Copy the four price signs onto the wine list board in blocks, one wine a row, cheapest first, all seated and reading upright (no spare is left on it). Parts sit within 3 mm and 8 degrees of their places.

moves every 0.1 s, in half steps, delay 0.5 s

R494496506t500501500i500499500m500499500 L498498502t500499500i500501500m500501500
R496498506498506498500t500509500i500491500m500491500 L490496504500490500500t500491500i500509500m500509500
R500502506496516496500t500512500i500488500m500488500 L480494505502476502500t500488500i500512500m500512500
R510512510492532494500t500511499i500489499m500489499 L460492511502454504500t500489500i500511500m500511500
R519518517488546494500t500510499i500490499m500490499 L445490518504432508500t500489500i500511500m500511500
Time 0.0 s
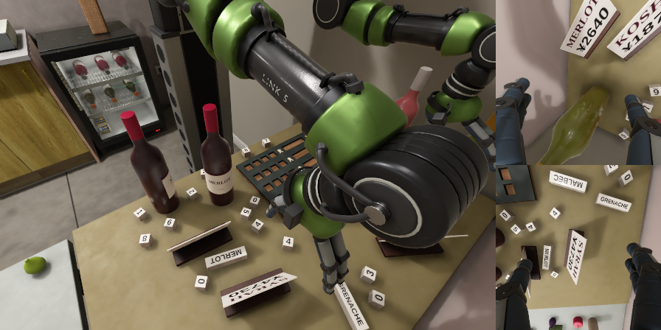C546 R519589291500600500559500419126t500425646i512574647m488574647e479502341 L612588343528588461448548571126t500575645i512426647m488426647e554530422

R531524535486556494500t500511500i500489500m500489500 L429488532504414510500t500489500i500511500m500511500
R540524557486562496500t500512500i500488500m500488500 L422488549502400512500t500489500i500511500m500511500
R547520582488562498500t500512500i500488500m500488500 L418490569500394514500t500489500i500511500m500511500
R548512606490560500500t500512500i500488500m500488500 L419492589501390518500t500489500i500511500m500511500
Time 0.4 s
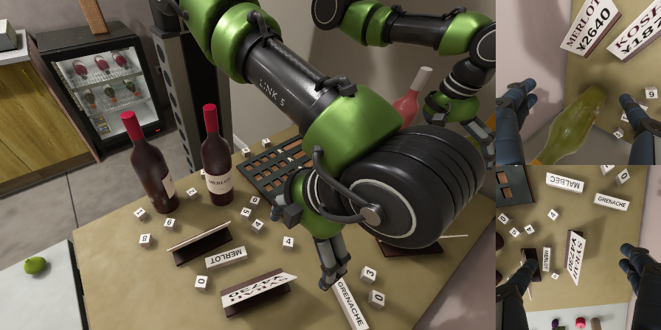C546 R520589291501600499554498416111t500435646i512563647m488563647e478504342 L610588343531588465442547566112t500565646i512436647m488436647e553530422

R542506631494552502500t500512500i500488500m500488500 L424498607499390520500t500489500i500511500m500511500
R533500647496546502500t500512500i500488500m500488500 L430504622495390520500t500489500i500511500m500511500
R515496656496538502500t500512500i500488500m500488500 L439516634493390518500t500489500i500512500m500512500
R497492660496532502500t500505500i500497500m500497500 L449526642489390518500t500488500i500512500m500512500
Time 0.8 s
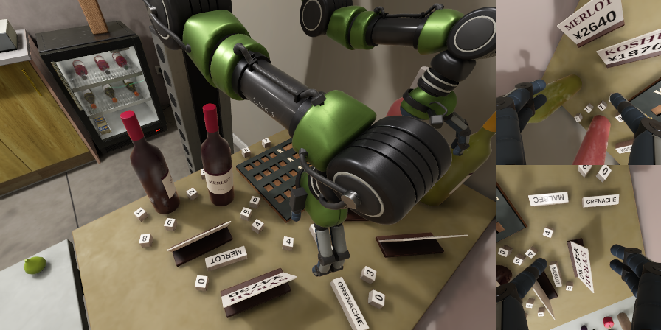C546 R526594297502599490523490403084t500449645i512550647m488550647e475517350 L598586349539591485414542528086t500552646i512449647m488449647e547535425

R479492659496526500500t500504499i500497499m500497499 L461542643487390516500t500497499i500502499m500502499
R461492655498518498500t500504500i500496500m500496500 L473556643484390513500t500493498i500505499m500505499
R445496650496510498500t500505500 L491572636484390511500t500498500i500501500m500501500
R431496642496504498500i500496500m500496500 L508586630482392509500t500495500i500505500m500505500
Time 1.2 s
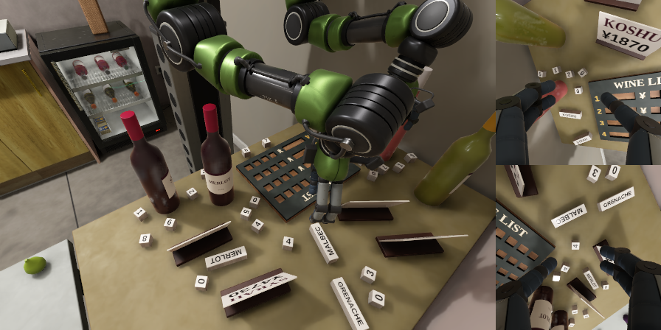C546 R533595319496599486492486401056t500463646i512536647m488536647e471533366 L585586368531595507411531466059t500539646i512462647m488462647e538545439

R419498637496496498500i500498500m500498500 L526598615482396505500t500498500i500503500m500503500
R408500631496490496500t500506499i500495499m500495499 L541606601484402503500t500497500
R398502624494482498500t500502500i500499500m500499500 L553608582486412500500t500494499i500505499m500505499
R388502616492476498500t500505499i500496500m500496500 L558606566486424500500t500501500i500501500m500501500
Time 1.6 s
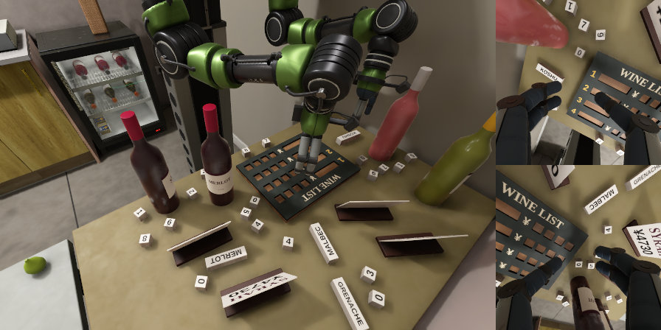C546 R529594347494599484478483404044t500470645i512530646m488530646e459546385 L578594394513598514451519415043t500530645i512470646m488470646e526553462

R379502604492470498500t500497501i500501501m500501501 L554592548488440498500
R369500594494466498500 L545572532492458498500t500503501
R361500579494460498500i500501500m500501500 L531544517496476496500
R352498565496456500500 L514520508498488498500
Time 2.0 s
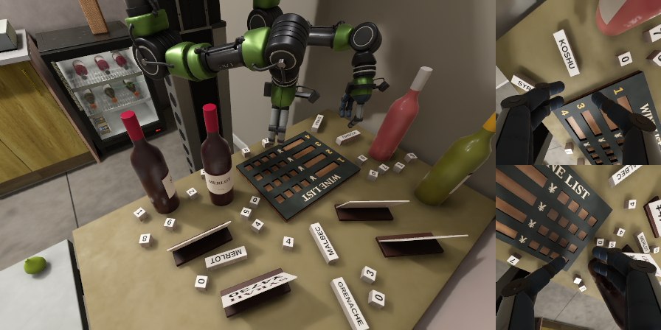C546 R515593372497598480480480404035t500475645i512526646m488526646e440553401 L583612413501600508511508401036t500526645i512473646m488473646e511554477

R346498549496452500500
R341496535496450500500
R341496525496450500500
R340494517494452500500
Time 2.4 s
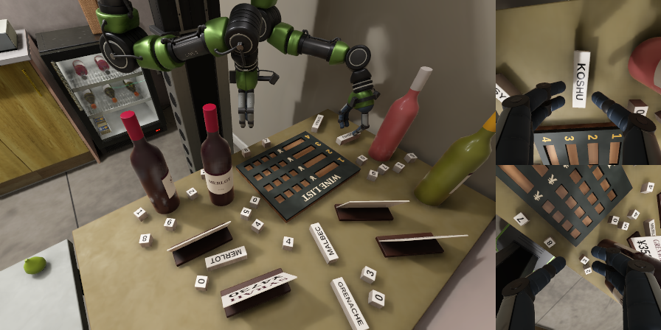C546 R493594390502597475498475403036t500473646i512526647m488526647e415553412 L592627421499600501545501411036t500527645i512474646m488474646e509554477

R354494515494458502500
R376494512494466502500
R400496511494472502500
R424498511494478500500
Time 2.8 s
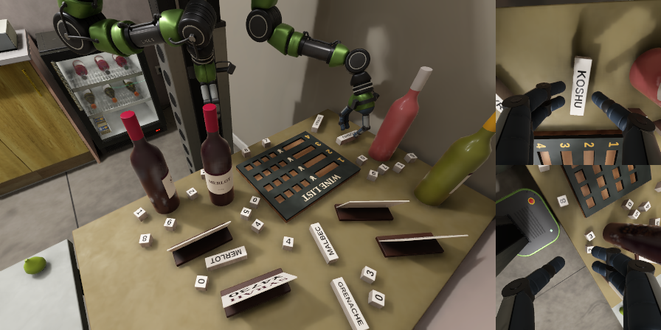C546 R466593398511596474526472408037t500472646i512526646m488526646e386544420 L593629422499600500548500412036t500527646i512474646m488474646e510554476

R442498510496482502500
R464498505
R482498503498494502500
hold
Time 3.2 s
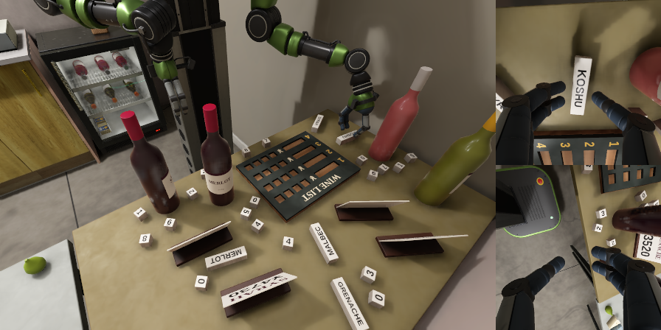C546 R442592400517595474547469418037t500472646i512526646m488526646e367525439 L593628422500600500548500412036t500527646i512474646m488474646e510554476

L500500498
hold
hold
hold
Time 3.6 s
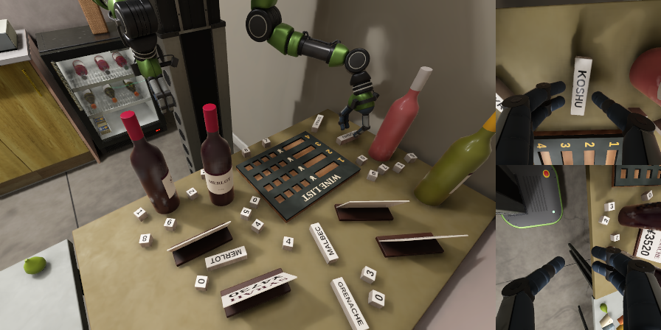C546 R432592402519595474555468423037t500472646i512526646m488526646e378514467 L593628422500600500548500412036t500527646i512474646m488474646e510554476

L500502500
L500506498
L500508496500502498500
L500508496
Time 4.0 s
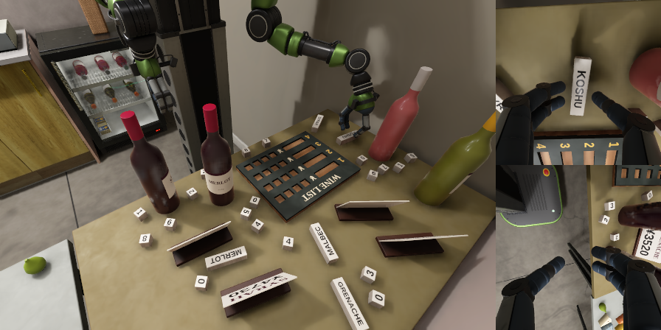C546 R432592401519595473556467424037t500472646i512526646m488526646e379513469 L593628422500600500548500412036t500527646i512474646m488474646e510554476

hold
hold
hold
L498516500
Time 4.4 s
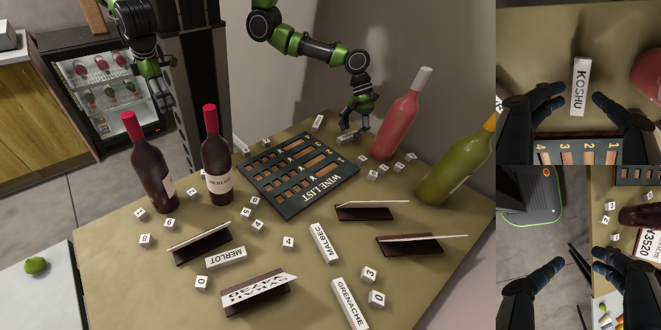C546 R432592402519595473556467424037t500472646i512526646m488526646e379513469 L593629422500600500548500412036t500527646i512474646m488474646e510554476

L498530500
L498530500
hold
hold
hold
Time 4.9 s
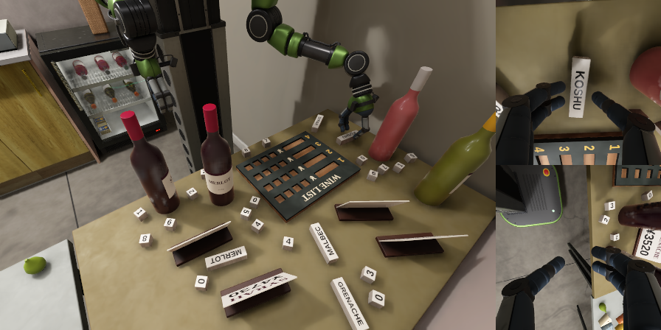C546 R432592401519595473556467424037t500472646i512526646m488526646e379513469 L593630421501600500547500412036t500527646i512474646m488474646e510554476

hold
L500500500t500491500i500508500m500508500
L500502500t500488500i500511500m500511500
Lt500498499i500501500m500501500
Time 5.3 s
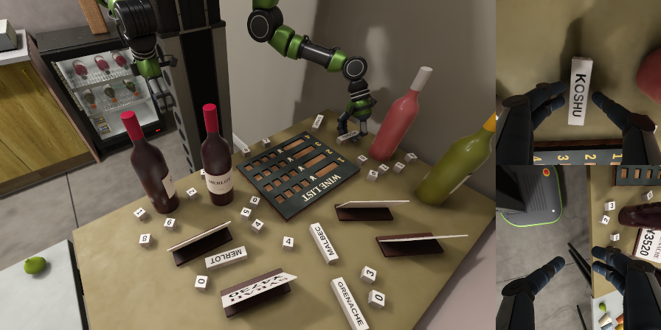C546 R432592401519595473556467424037t500472646i512526646m488526646e379513469 L593634421500600500547500412036t500527646i512474646m488474646e511554476

L500502500500502502500t500493497i500505498m500505498
L496500504500518500500t500486494i500510496m500510496
L492496508500538500500t500481492i500515495m500515495
L486492514500568498500t500483493
L483488519500590498500t500484494
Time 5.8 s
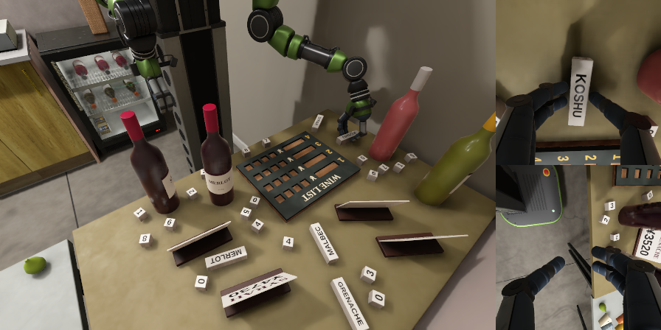C546 R432592402519595473556467424037t500472646i512526646m488526646e379513469 L593634421501600500547500412024t500521646i512480646m488480646e511554476

L481486523500606498500
L479484523502610498500
L481484521502612498500
L483486517504612498500
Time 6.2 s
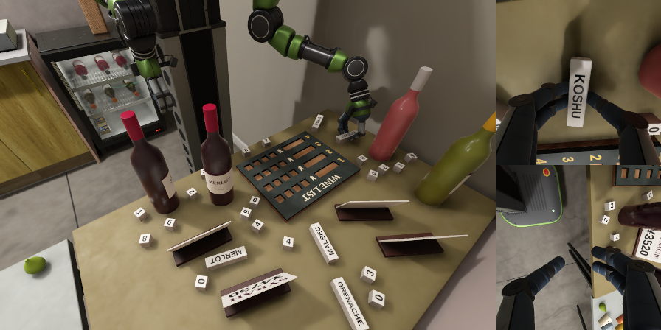C546 R432592401519595473556467424037t500472646i512526646m488526646e379513469 L592635422500600500538500408019t500518644i512481646m488481646e512554475

L486490510506614496500
L490492502508614494500
L494496494508612492500
L498498488508610490500
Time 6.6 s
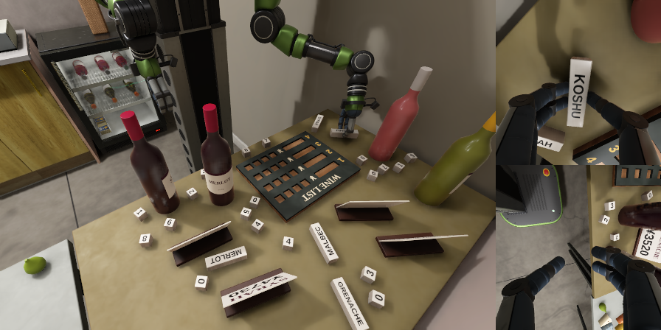C546 R432592402519595473556467424037t500472646i512526646m488526646e379513469 L589633426502600500480500402019t500517644i512481646m488481646e514554474

L499500482508610486500
L501500478505612484500
L501500472501612484500
L499498470500612486500
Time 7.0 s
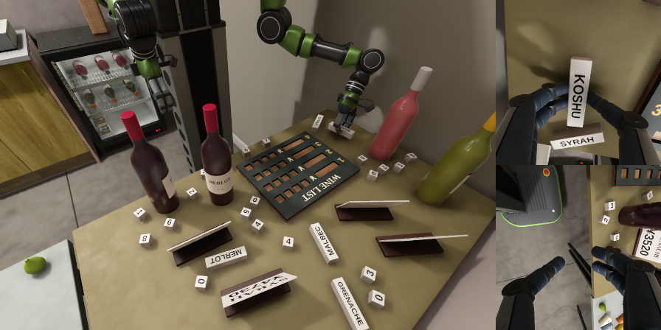C546 R432592402519595473556467424037t500472646i512526646m488526646e379513469 L586631428506600500422505437019t500517644i512481646m488481646e520554472

L497498466500612490500
L495496464502612494500
L493490460506612500500
L491482456508612504500
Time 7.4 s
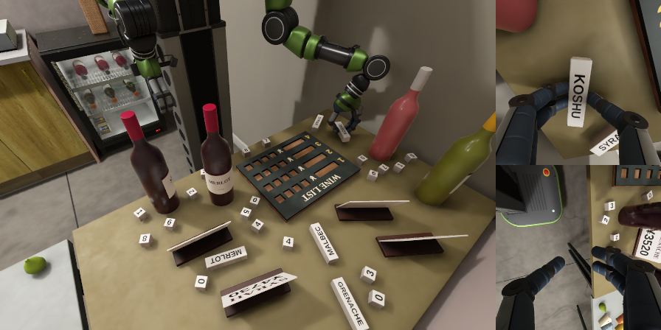C546 R432592401519595473556467424037t500472646i512526646m488526646e379513469 L586631425514599498401514501019t500517644i512481646m488481646e524554469

L486474450512610506500
L482472447516610505500
L476472441516610501500
L472474437516612499500
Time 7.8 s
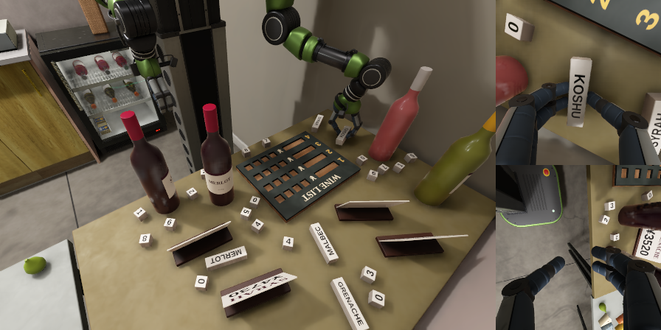C546 R432592401519595473556467424037t500472646i512526646m488526646e379513469 L586631419516598487425520563019t500517644i512481646m488481646e524554467

L466480435514612498500
L464486433512612496500
L460492435508612496500
L458498437506612496500
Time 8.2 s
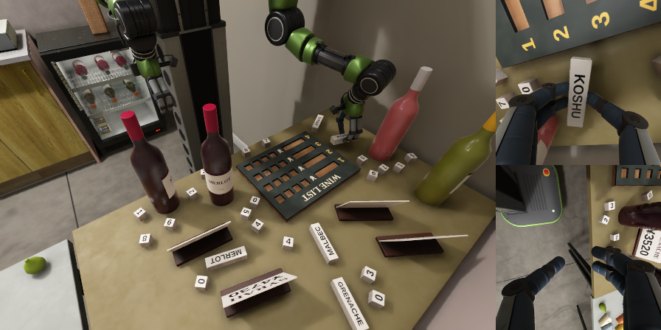C546 R432592401519595473556467424037t500472646i512526646m488526646e379513469 L584627411504599487482513597019t500517644i512481646m488481646e527553462

L458502441504612496500
L458506445502612498500
L460508451500610498500
L462510455498610498500
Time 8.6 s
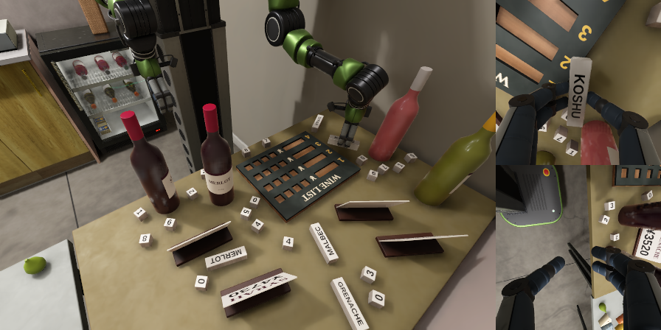C546 R432592401519595473556467424037t500472646i512526646m488526646e379513469 L579624399499600496548504588019t500517644i512481646m488481646e526553458

L465512461498612500500
L469512467498612500500
L473512473500608500500
L479510479498602500500
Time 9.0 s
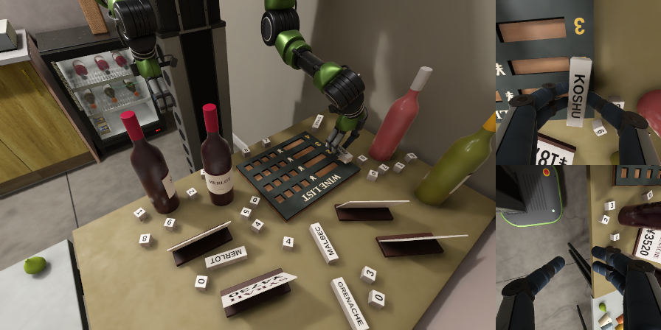C546 R432592401519595473556467424037t500472646i512526646m488526646e379513469 L572624389500600500593500537019t500517644i512481646m488481646e522553460

L485508484498586502500
L492504490498566502500
L496502496498538500500
hold
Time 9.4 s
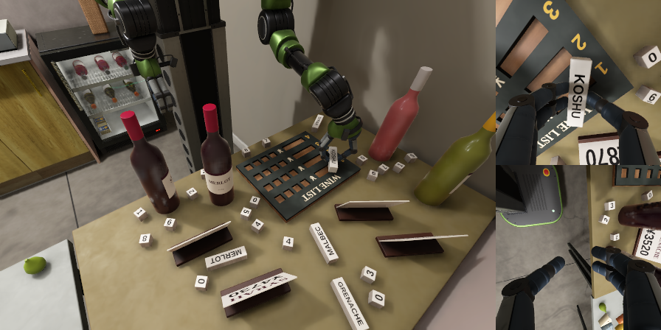C546 R432592401519595473556467424037t500472646i512526646m488526646e379513469 L565626381500600500595500469019t500517644i512481646m488481646e519554466

L500500502
hold
hold
hold
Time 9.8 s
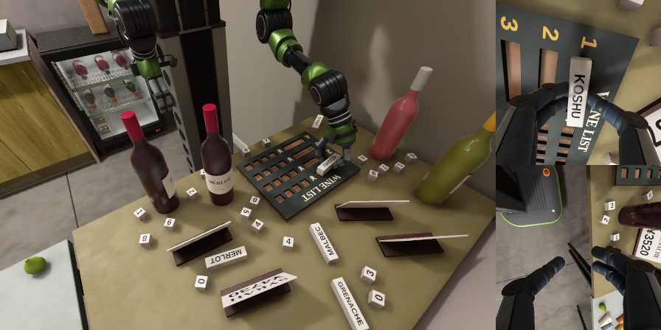C546 R432592401519595473556467424037t500472646i512526646m488526646e379513469 L562627378500600500565500424019t500517644i512481646m488481646e518554469

hold
L500500502500502500500
L498504502
L498508500
L498510500
L500512500
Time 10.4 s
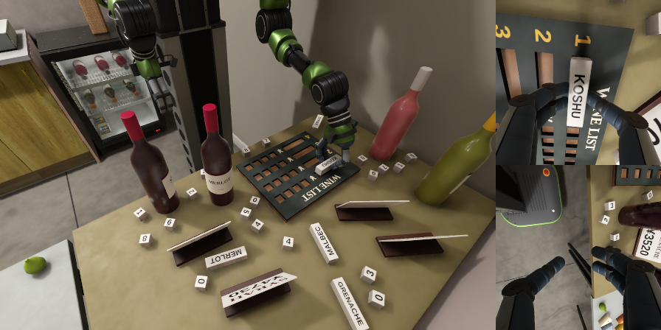C546 R432592401519595473556467424037t500472646i512526646m488526646e379513469 L562628377500600499559499419019t500517644i512481646m488481646e518554469

L500512500
L500512500t500485494i500514495m500514495
hold
hold
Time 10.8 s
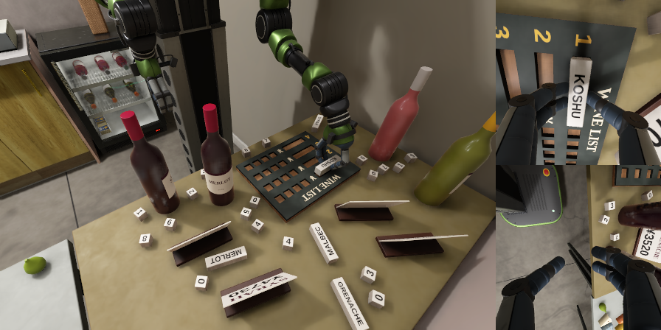C546 R432592401519595473556467424037t500472646i512526646m488526646e379513469 L562629377500600500558499419019t500517644i512481646m488481646e518554469

hold
L500500502t500487496i500512496m500512496
L500502502t500495498i500505498m500505498
Lt500501500i500499500m500499500
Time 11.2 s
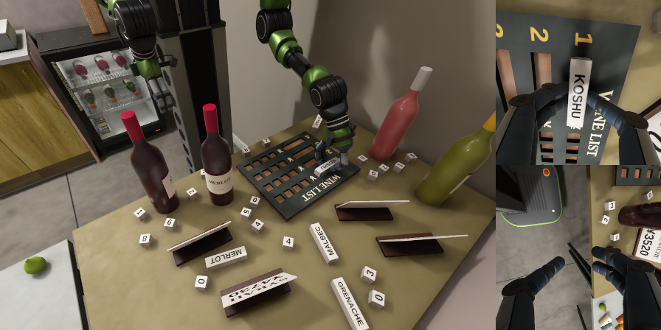C546 R432592401519595473556467424037t500472646i512526646m488526646e379513469 L562631377500600500559500419019t500517644i512481646m488482646e518554469

L500498500t500502500i500498500m500498500
L500484500t500502499i500497500m500497500
L500466500t500503500i500496500m500496500
L500446500t500505500i500495500m500495500
L500436502t500505501m500496501
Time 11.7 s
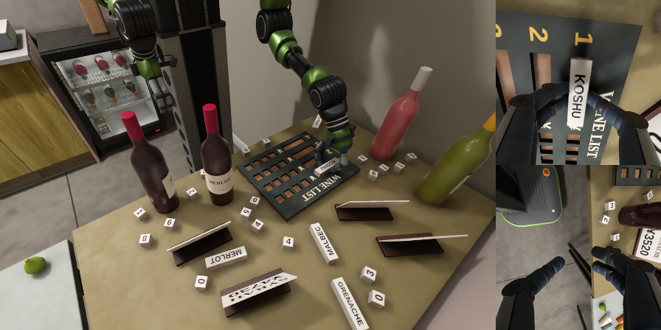C546 R432592401519595473556467424037t500472646i512526646m488526646e379513469 L562631377500600499558499419020t500518644i512481646m488481646e518554469

L500436502t500504501i500497501m500497501
L500446502t500503501
L500466500502500502500m500499500
hold
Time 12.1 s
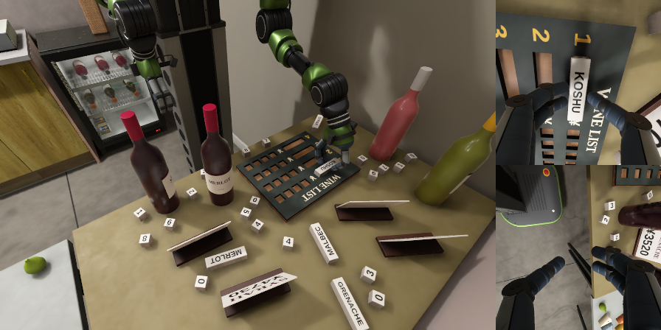C546 R432592401519595473556467424037t500472646i512526646m488526646e379513469 L562628377500600499558499419027t500522644i512478646m488478646e518554469

hold
hold
B500500499
B503500493
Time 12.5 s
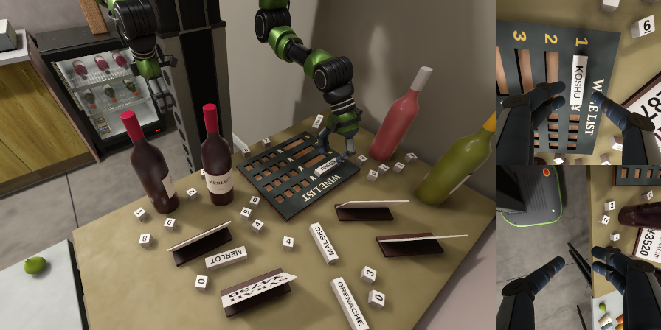C546 R432592401519595473556467424037t500472646i512526646m488526646e379513469 L562617378501600499558499419035t500527645i512474647m488474647e517554471

B507501482
B512502468
L502502498 B516503455
B521503444
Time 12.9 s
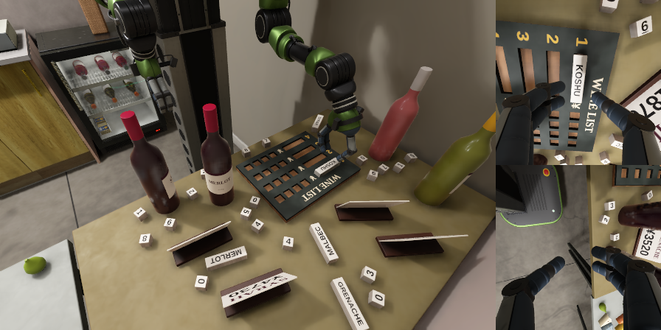C546 R432592401519595473556467424037t500472646i512526646m488526646e379513469 L562616377500600500558500419036t500527645i512474647m488474647e517554470

B524503436
B527503429
B528504425
B529504423
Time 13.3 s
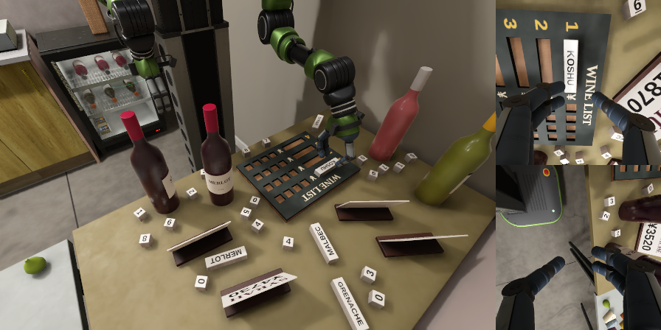C546 R430592401517594472551467420037t500472646i512526646m488526646e382513471 L558616369500600500553500415036t500527645i512474647m488474647e520554466

B528503424
B527503427
B525503433
B522503441
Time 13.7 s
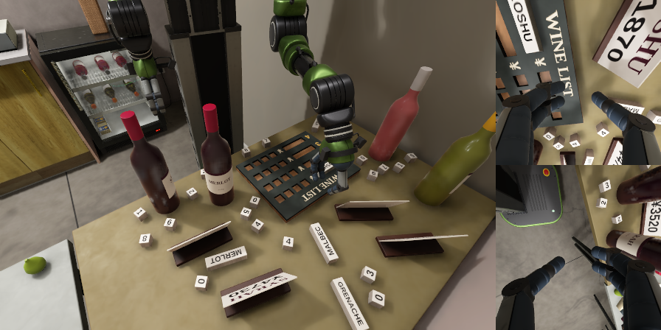C546 R428592400511595469534467412037t500472646i512526646m488526646e392513477 L547616343500600500535500407036t500527645i512474647m488474647e527554447

B518502451
B513502463
B509502476
B504501489
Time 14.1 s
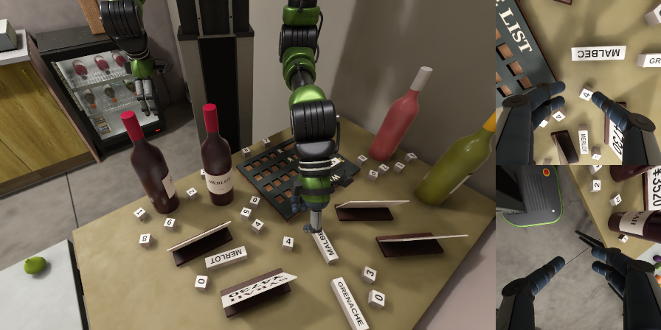C546 R424592399504595468514467407037t500472646i512526646m488526646e406513483 L528616317500600500514500401036t500527645i512474647m488474647e531554423

hold
hold
hold
hold
